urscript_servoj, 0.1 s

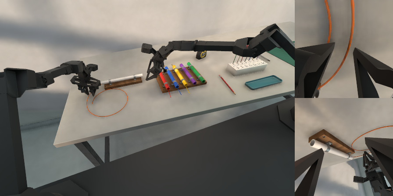R joints 41 54 44 21 48 -34, 544 29 91, 26 59 -77, -91 40 0, 66. L joints 14 44 69 -7 60 -16, 606 356 21, 16 6 -98, 53 84 14, 31. Camera -59 187 524, 70 -16 -70, -31 -95 -9
servoj([0.7214, 0.9437, 0.7595, 0.3747, 0.8304, -0.5995]) # right
rq_move(0) # right
servoj([0.2431, 0.7638, 1.1973, -0.1162, 1.0387, -0.2748]) # left
rq_move(137) # left

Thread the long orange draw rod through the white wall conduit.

servoj([0.2399, 0.7053, 1.3164, -0.1477, 1.0046, -0.0684]) # left
